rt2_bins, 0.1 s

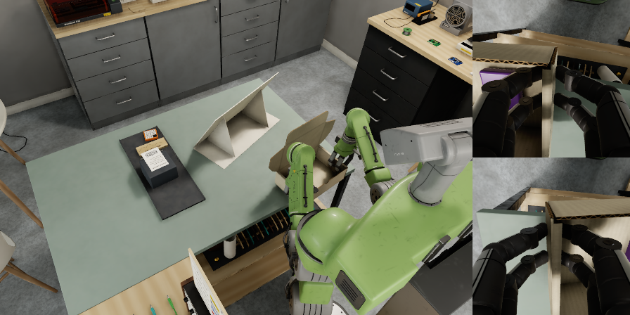R 476 -310 922, -1 10 -99, -13 99 10, 4, tips 19 -9 146, 18 11 146, -18 11 146, -18 -9 146. L 443 -69 922, 1 -10 -99, -13 99 -10, 4, tips 19 9 146, 18 -11 146, -18 -11 146, -18 9 146. Base. Camera -147 569 2075, 57 -35 -75, -51 -86 1

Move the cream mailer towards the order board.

0 128 128 136 128 128 128 255 128 128 128 128 128 128 128 128 128 128 128 128 128 128 136 128 128 128 255 128 128 128 128 128 128 128 128 128 128 128 128 128 128 128
